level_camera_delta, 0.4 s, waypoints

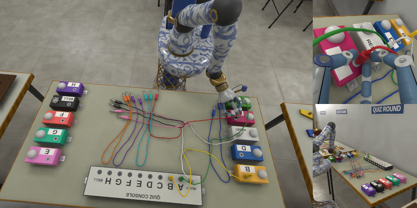R 434 761 373, 52 49 -70, -80 0 -60, 20, tips 0 -22 146, 14 10 144, -11 10 144. Base. Camera 844, 3 87 49, 100 -3 0

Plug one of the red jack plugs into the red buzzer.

R502471500518500512508t500502500i504500504m494500503 B500500500
